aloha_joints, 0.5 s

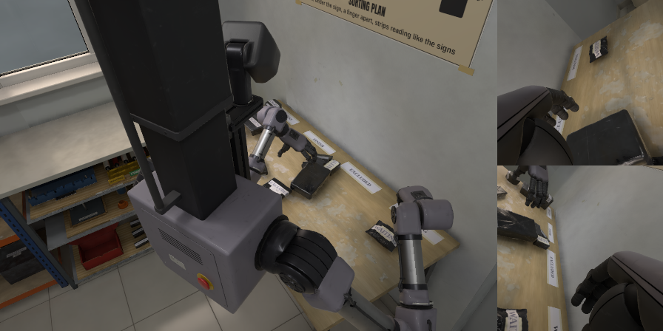R joints 8 44 131 53 -72 -9, 498 -310 224, 31 2 -95, 75 61 26, 29, tips 15 25 125, 22 69 125, 5 69 125, -11 40 66, -27 37 60. L joints 39 -6 88 29 -107 -64, 602 142 153, 14 5 -99, -21 98 2, 96, tips 15 22 118, 27 -116 118, 5 -117 120, -17 -116 115, -40 -105 101. Torso joints 390. Base. Camera -313 -414 1075, 56 50 -66, 60 -79 -9
[0.688, -0.097, 1.530, 0.511, -1.863, -1.123, 1.00, 0.015, 0.022, 0.118, 0.027, -0.116, 0.118, 0.005, -0.117, 0.120, -0.017, -0.116, 0.115, -0.040, -0.105, 0.101, 0.136, 0.761, 2.283, 0.922, -1.261, -0.151, 0.31, 0.015, 0.025, 0.125, 0.022, 0.069, 0.125, 0.005, 0.069, 0.125, -0.011, 0.040, 0.066, -0.027, 0.037, 0.060, 0.390, 0.000, 0.000, 0.000]

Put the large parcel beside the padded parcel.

[0.875, -0.188, 1.002, 0.427, -1.711, -1.392, 1.00, 0.015, 0.022, 0.118, 0.027, -0.116, 0.118, 0.005, -0.117, 0.120, -0.017, -0.116, 0.115, -0.041, -0.109, 0.098, 0.133, 0.765, 2.284, 0.925, -1.257, -0.149, 0.31, 0.015, 0.025, 0.125, 0.022, 0.068, 0.126, 0.005, 0.069, 0.125, -0.012, 0.040, 0.066, -0.027, 0.038, 0.060, 0.390, 0.000, 0.000, 0.000]
